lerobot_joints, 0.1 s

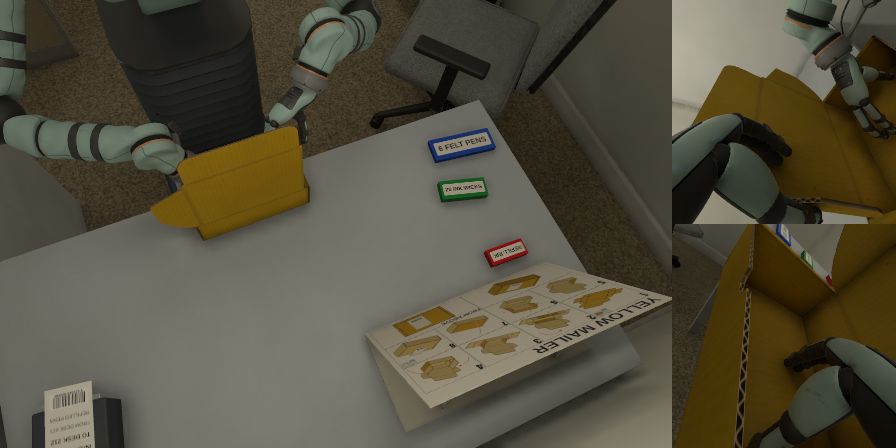R joints 47 38 -53 102 67 -65 24, 472 -41 812, 2 2 -100, 55 83 3, 81, tips 14 -13 102, 18 89 104, 3 96 105. L joints 42 31 -16 115 81 -93 -1, 518 96 993, 42 -7 -91, -30 93 -21, 51, tips 13 -3 104, 18 -68 105, 4 -67 105. Torso joints 244. Base. Camera 958 -45 1760, -32 20 -93, 39 92 6
{"right_j1.pos": 47.1, "right_j2.pos": 37.7, "right_j3.pos": -52.7, "right_j4.pos": 102.1, "right_j5.pos": 67.3, "right_j6.pos": -65.1, "right_j7.pos": 23.9, "right_grip.pos": 100, "right_thumb_x.pos": 13.6, "right_thumb_y.pos": -12.9, "right_thumb_z.pos": 102.5, "right_index_x.pos": 18.1, "right_index_y.pos": 89.2, "right_index_z.pos": 103.9, "right_middle_x.pos": 3.0, "right_middle_y.pos": 96.4, "right_middle_z.pos": 104.8, "left_j1.pos": 42.2, "left_j2.pos": 31.1, "left_j3.pos": -15.5, "left_j4.pos": 115.1, "left_j5.pos": 81.2, "left_j6.pos": -92.6, "left_j7.pos": -0.7, "left_grip.pos": 64, "left_thumb_x.pos": 13.0, "left_thumb_y.pos": -3.4, "left_thumb_z.pos": 104.1, "left_index_x.pos": 18.0, "left_index_y.pos": -67.5, "left_index_z.pos": 105.2, "left_middle_x.pos": 3.6, "left_middle_y.pos": -67.4, "left_middle_z.pos": 105.0, "t1.pos": 244.1, "forward.pos": 0.0, "left.pos": 0.0, "turn_left.pos": 0.0}

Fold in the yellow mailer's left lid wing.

{"right_j1.pos": 47.1, "right_j2.pos": 37.7, "right_j3.pos": -52.8, "right_j4.pos": 101.9, "right_j5.pos": 67.5, "right_j6.pos": -65.0, "right_j7.pos": 23.6, "right_grip.pos": 100, "right_thumb_x.pos": 13.0, "right_thumb_y.pos": -10.1, "right_thumb_z.pos": 102.9, "right_index_x.pos": 18.1, "right_index_y.pos": 90.0, "right_index_z.pos": 103.7, "right_middle_x.pos": 3.9, "right_middle_y.pos": 90.1, "right_middle_z.pos": 105.2, "left_j1.pos": 42.1, "left_j2.pos": 31.1, "left_j3.pos": -15.5, "left_j4.pos": 115.0, "left_j5.pos": 81.1, "left_j6.pos": -92.5, "left_j7.pos": -0.8, "left_grip.pos": 56, "left_thumb_x.pos": 14.0, "left_thumb_y.pos": -10.4, "left_thumb_z.pos": 105.1, "left_index_x.pos": 18.1, "left_index_y.pos": -67.8, "left_index_z.pos": 105.2, "left_middle_x.pos": 3.5, "left_middle_y.pos": -67.8, "left_middle_z.pos": 104.5, "t1.pos": 244.2, "forward.pos": -0.2, "left.pos": -0.1, "turn_left.pos": 0.0}
